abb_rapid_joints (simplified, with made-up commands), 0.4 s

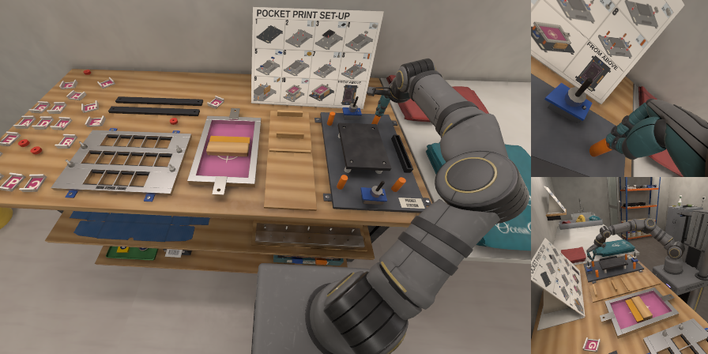R joints -128 -49 -121 68 -56 49 26, 629 -177 68, 1 0 -100, 95 -30 1, 0, tips 11 38 103, 19 39 105, 4 41 104. Torso joints 419. Base. Head 3 54. Camera 10 162 543, 59 3 -81, 5 -100 0
MoveAbsJ [-128.4,-48.7,-120.6,67.9,-55.9,48.9,25.9], v10, fine, tool0;
g_MoveTo 0.0;
Set_thumb [10.8,38.1,103.2];
Set_index [18.8,39.4,104.6];
Set_middle [3.8,41.2,104.3];
Set_torso [418.6];
Set_base [0.0,0.0,0.0];
Set_head [2.9,54.3];

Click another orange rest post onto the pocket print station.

MoveAbsJ [-128.6,-48.9,-120.5,67.3,-55.9,49.5,25.7], v10, fine, tool0;
Set_thumb [13.8,51.2,99.2];
Set_index [16.6,32.5,101.6];
Set_middle [4.1,37.7,102.8];
Set_torso [417.4];
Set_base [0.1,0.0,0.0];
